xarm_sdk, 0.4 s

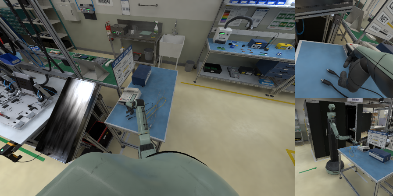R 397 517 48, -13 5 -99, 30 95 1, 6, tips 22 37 127, 24 72 129, 8 52 87, -13 48 78. Base. Head 39 49. Camera 91 49 877, 51 41 -76, 62 -78 0
arm.set_servo_cartesian([397.5, 516.8, 47.9, 179.7, -8.0, 162.6])
arm.set_gripper_position(43)
arm.move_thumb(22.5, 37.4, 127.0)
arm.move_index(24.2, 72.4, 128.9)
arm.move_middle(7.9, 52.4, 87.3)
arm.move_ring(-13.2, 48.4, 78.0)
base.move(0.0, 0.0, 0.0)
head.move(38.6, 49.5)

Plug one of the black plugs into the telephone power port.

arm.set_servo_cartesian([397.2, 516.0, 44.7, 179.6, -8.0, 163.1])
arm.set_gripper_position(72)
arm.move_thumb(22.2, 35.7, 128.8)
arm.move_index(23.9, 76.9, 130.5)
arm.move_middle(7.9, 52.5, 89.1)
arm.move_ring(-13.2, 48.7, 79.7)
